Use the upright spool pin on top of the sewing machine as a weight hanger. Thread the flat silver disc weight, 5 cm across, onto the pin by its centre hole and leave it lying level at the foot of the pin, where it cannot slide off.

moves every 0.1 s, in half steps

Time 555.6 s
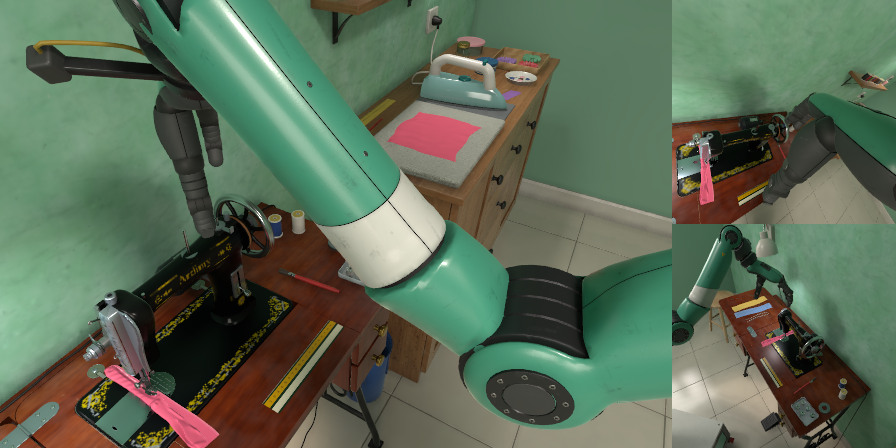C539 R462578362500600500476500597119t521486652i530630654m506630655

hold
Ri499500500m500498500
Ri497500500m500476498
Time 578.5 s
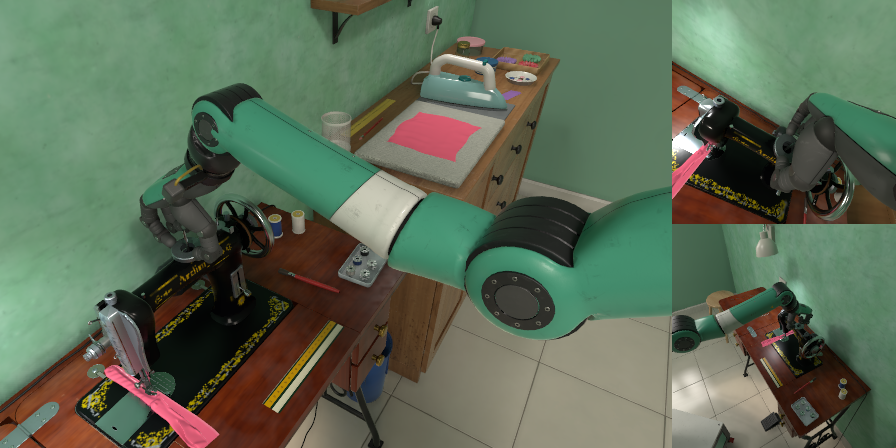C539 R442624385504600496414506551026t524526634i525589635m508556579

R501502498t500499500i500501500
R501498498t500498500i500502500
R501490498t500497500i499502500
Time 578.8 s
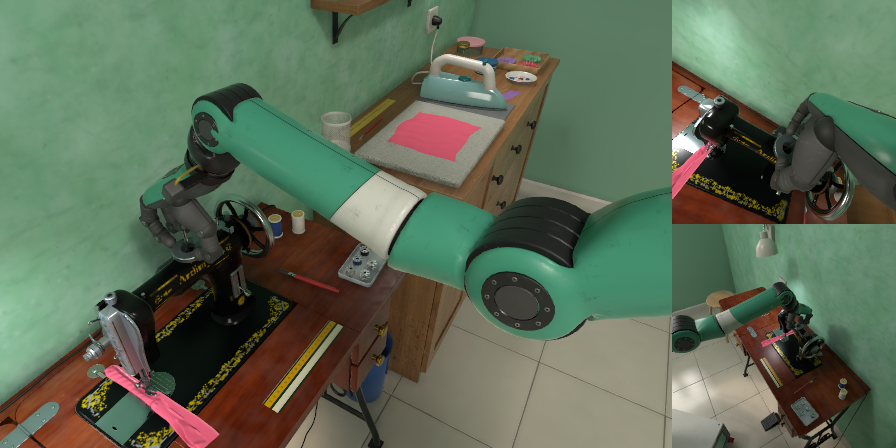C539 R442624385505600496414506551027t524525634i525590635m508556579

R500482500t500497502i499503501
R500472500t496493510i497508511m500498504
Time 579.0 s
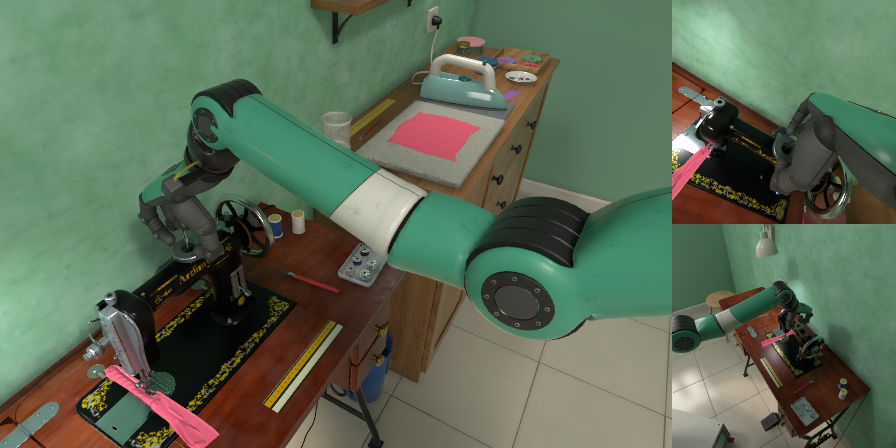C539 R442622385505600496414506551030t524523634i525591635m508556579

R500460500t496494511i498505510m500498509
R503446499t498496507i498504507m500498509
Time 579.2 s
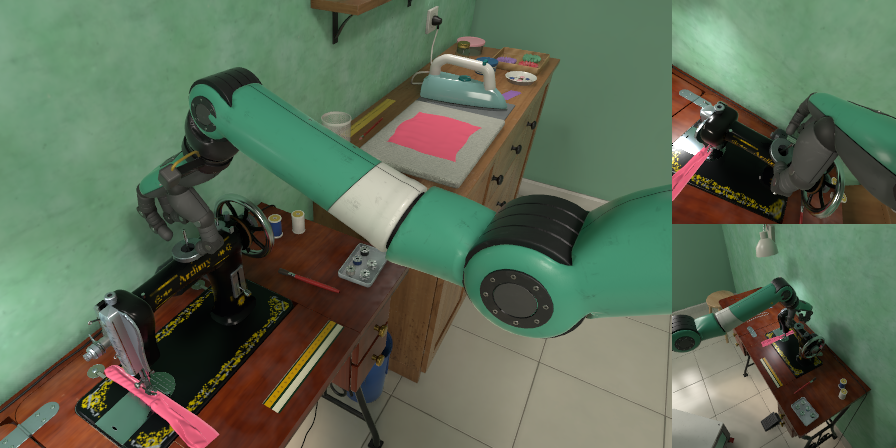C539 R442618385504600496414506551037t521518642i523597644m509554583

R508434498t499499502i499502503m500500508
R518426496m500501505
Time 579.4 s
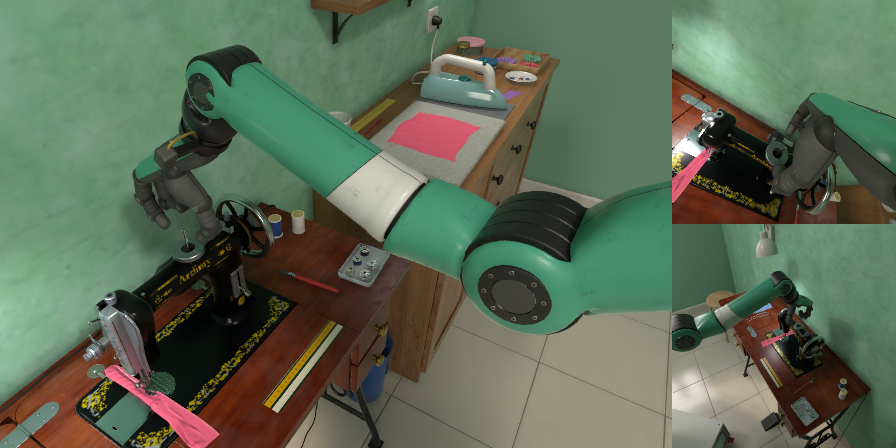C539 R443611385504600496414506551038t521518644i522598645m508553589

R529424493t500499501
R537438490t502499501m500501502
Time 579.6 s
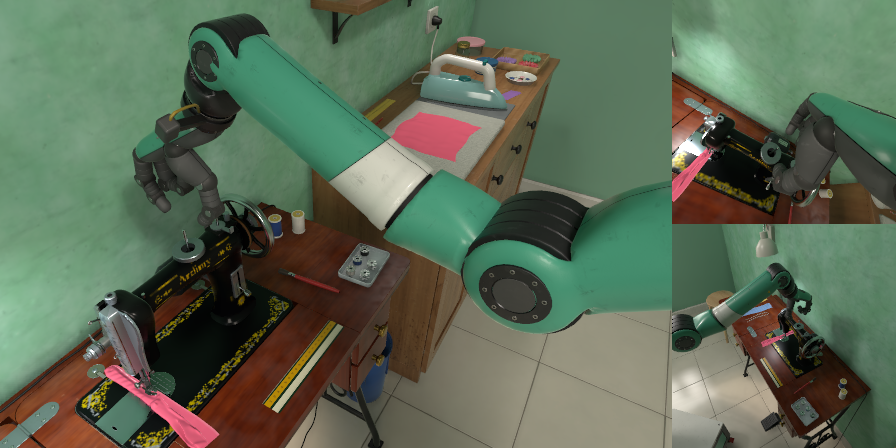C539 R446602384504600496414505551039t520517645i522599647m508554592

R542456489
R540472490t501500500m500500501
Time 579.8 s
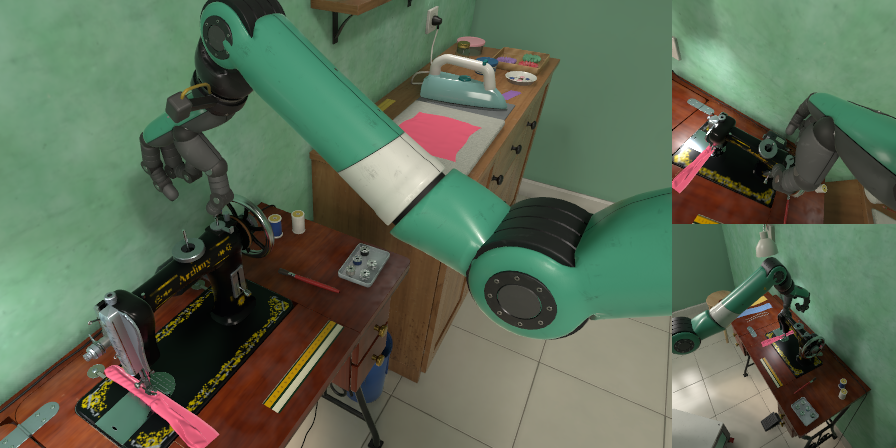C539 R451597383504600496414505551040t522517645i522599647m508555592

R532484492
R516494495
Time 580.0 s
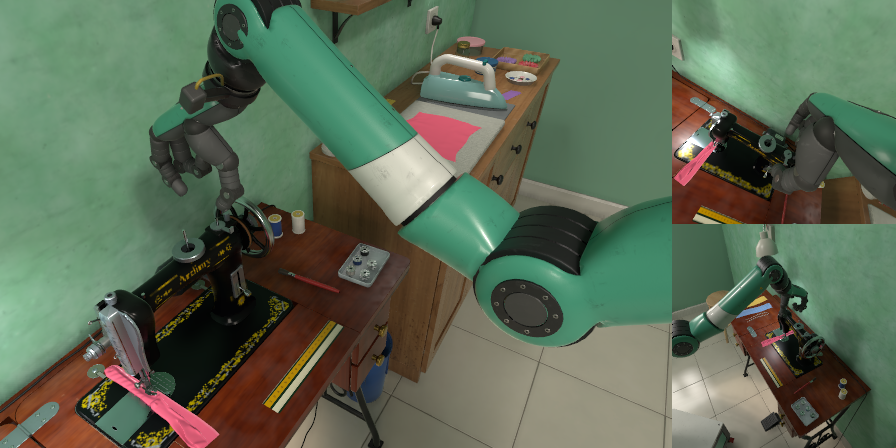C539 R454595382504600496414505551039t522517645i522599647m508554593

R505498498
R500500500
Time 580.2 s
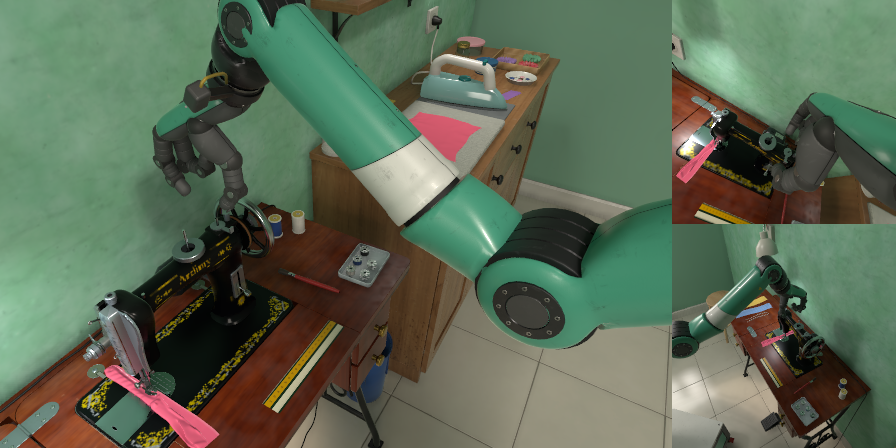C539 R455595382504600496414506551039t522517645i522599647m508554593

hold
hold
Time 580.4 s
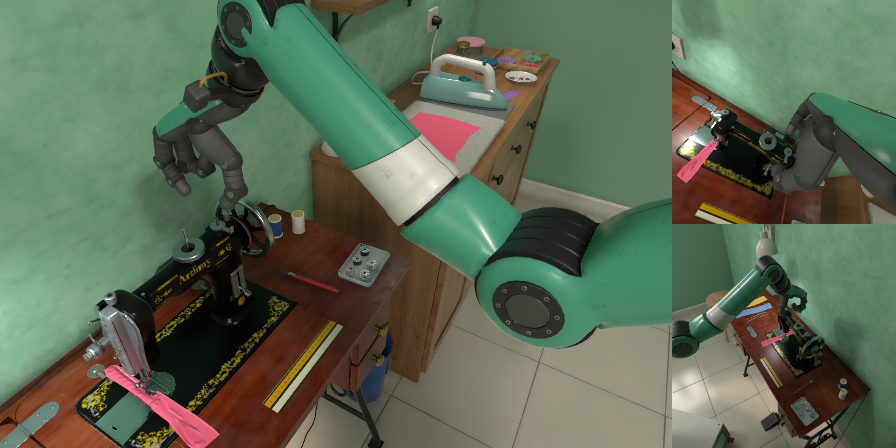C539 R455595382505600496414506551039t522517645i522599647m508554593

hold
hold
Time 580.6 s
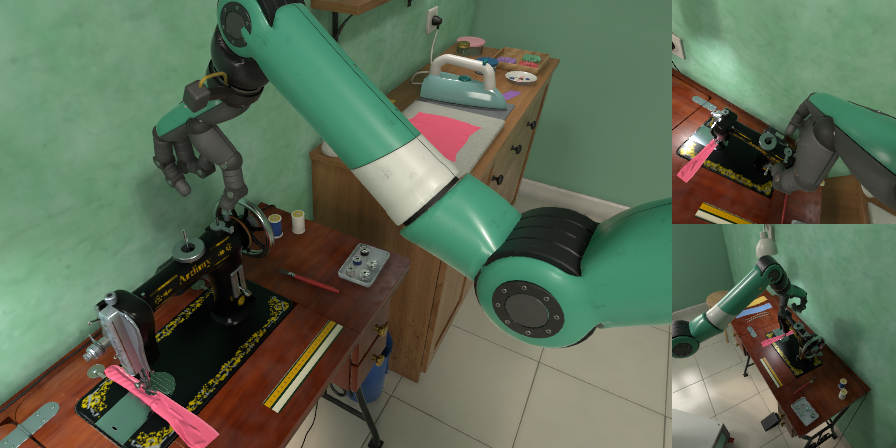C539 R455595382505600496414506551039t522517645i522599647m508554593

hold
hold
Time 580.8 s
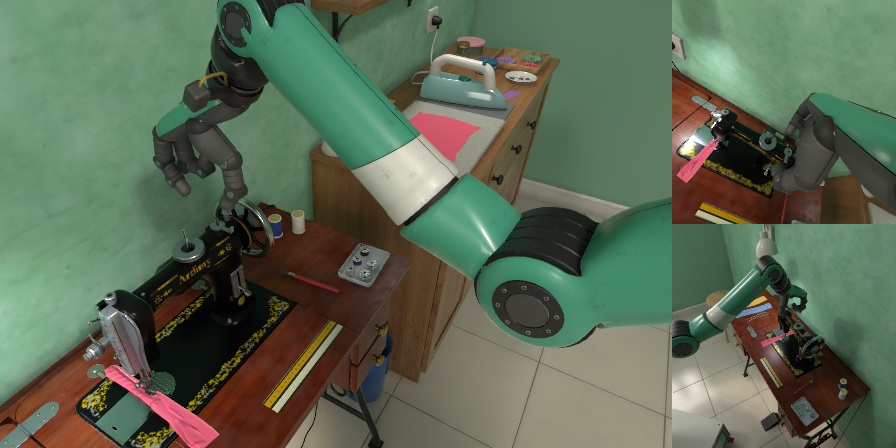C539 R455595382505600496414506551039t522517645i522599647m508554593

hold
hold
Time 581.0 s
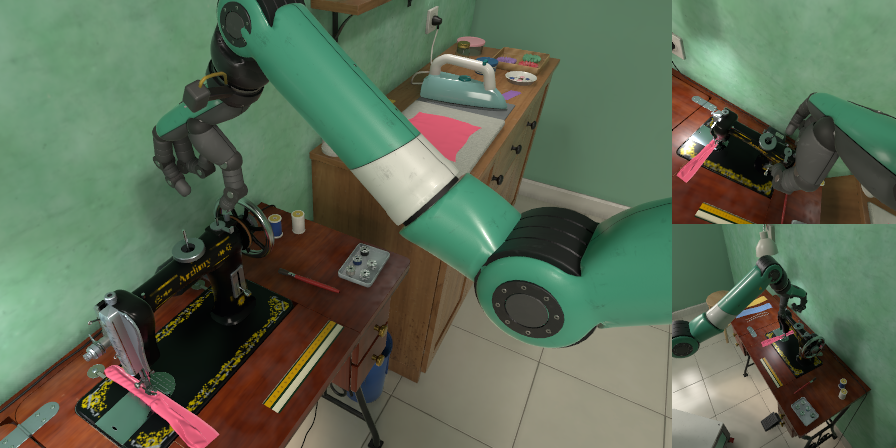C539 R455595382505600496414506551039t522517645i522599647m508554593

hold
hold
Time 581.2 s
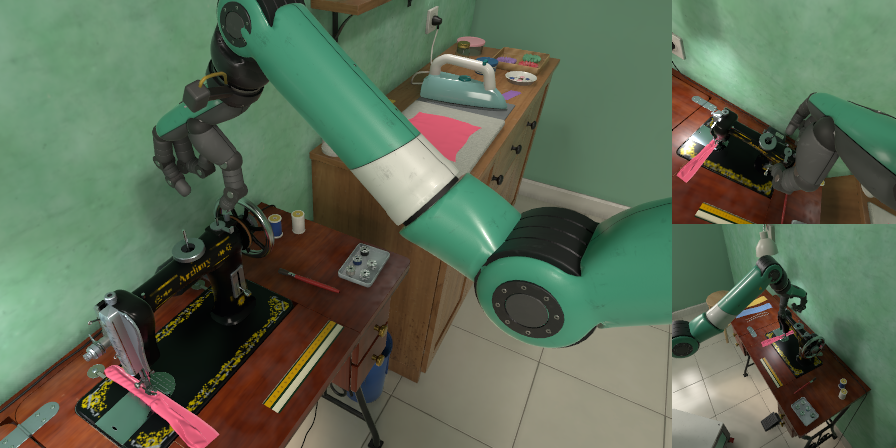C539 R455595382505600496414506551039t522517645i522599647m508554593

hold
hold
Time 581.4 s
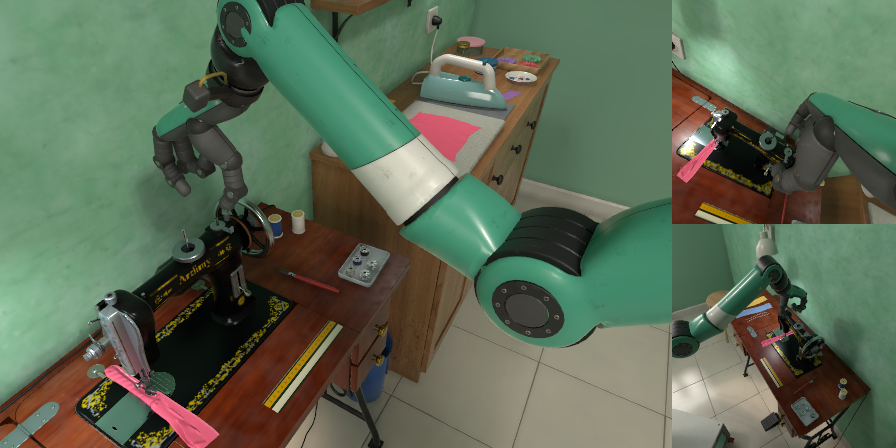C539 R455595382505600496414506551039t522517645i522599647m508554593

hold
hold
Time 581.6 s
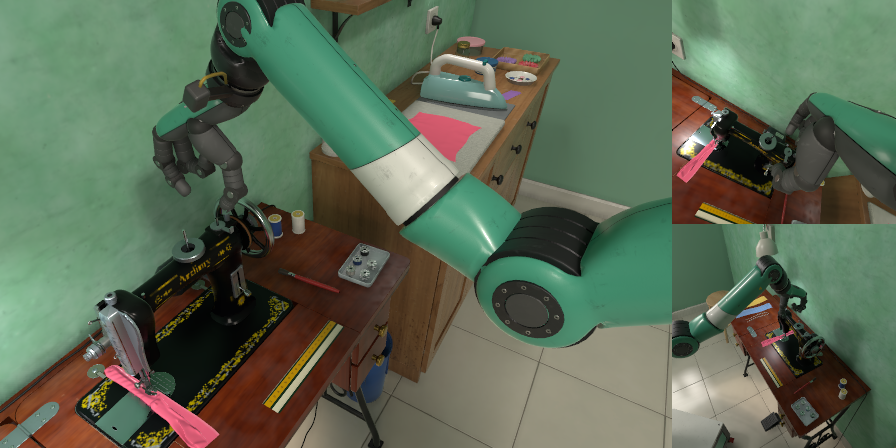C539 R455595382505600496414506551039t522517645i522599647m508554593

hold
hold
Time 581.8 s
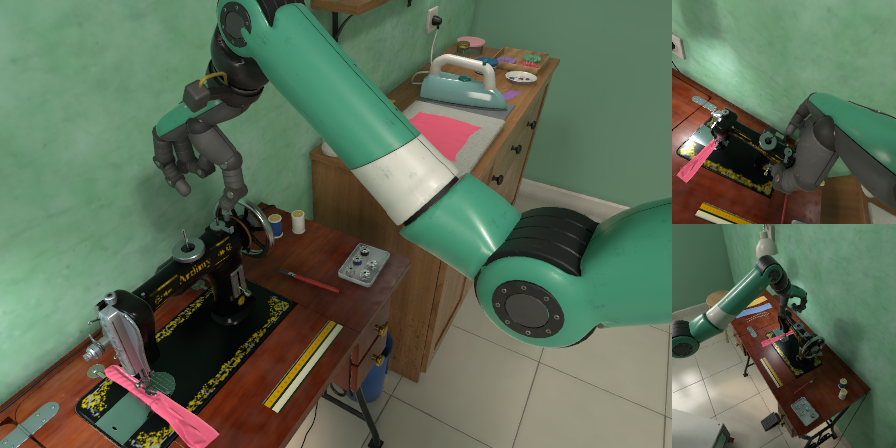C539 R455595382505600496414506551039t522517645i522599647m508554593

hold
hold
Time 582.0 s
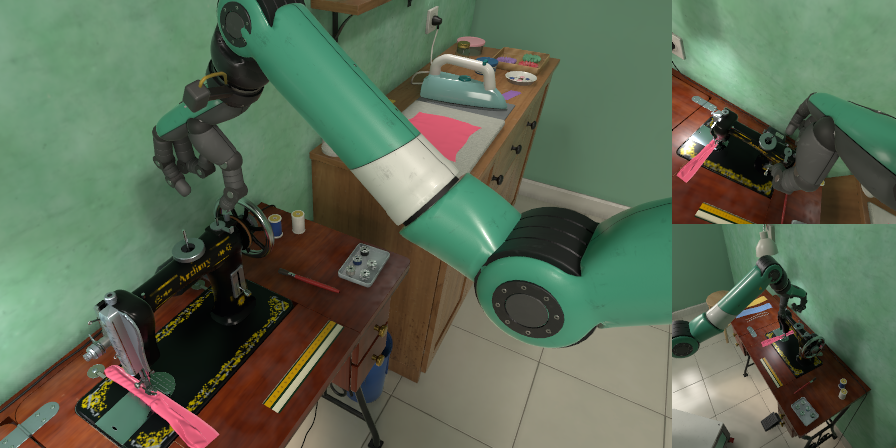C539 R455595382505600496414506551039t522517645i522599647m508554593

hold
hold
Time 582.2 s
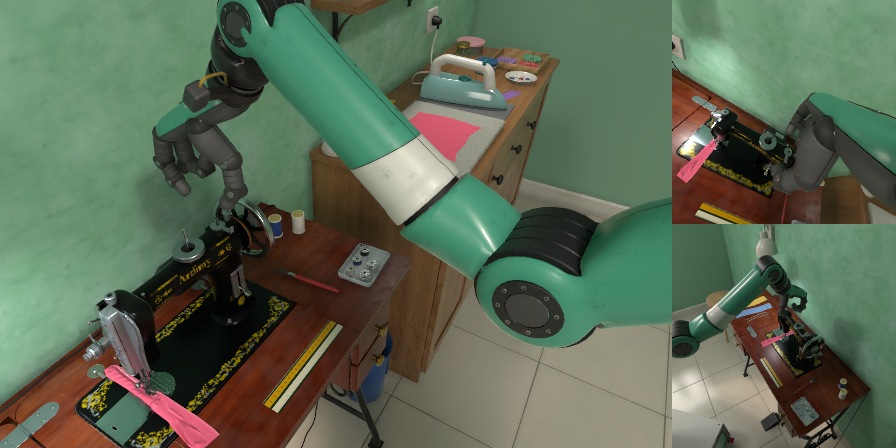C539 R455595382505600496414506551039t522517645i522599647m508554593

hold
hold
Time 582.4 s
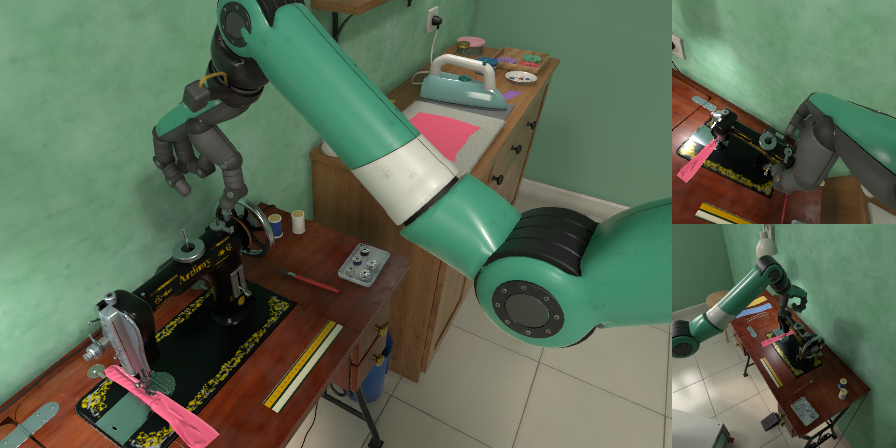C539 R455595382505600496414506551039t522517645i522599647m508554593

hold
hold
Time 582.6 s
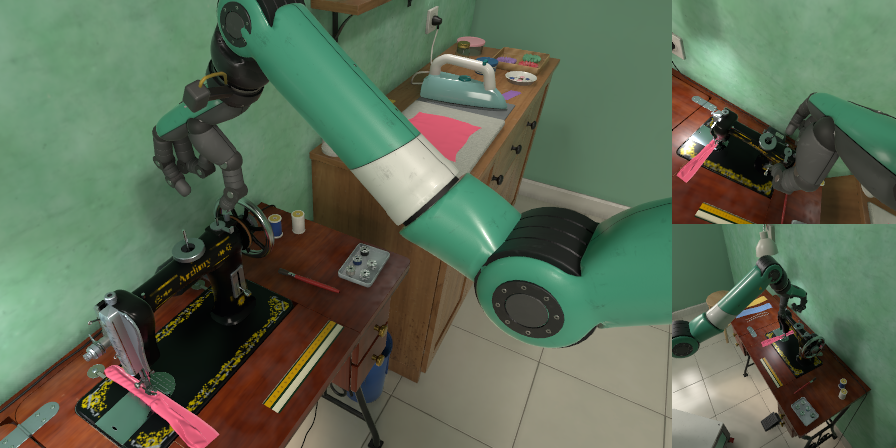C539 R455595382505600496414506551039t522517645i522599647m508554593

done
